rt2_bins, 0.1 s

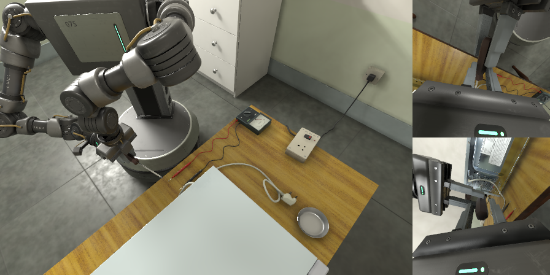R 433 71 170, 51 86 -2, 38 -25 -89, 37. L 449 96 179, -6 2 -100, -86 51 6, 21. Camera 821 407 801, -58 -6 -81, -3 100 -6

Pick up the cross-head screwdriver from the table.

0 129 129 128 128 128 128 168 128 128 128 128 128 128 255
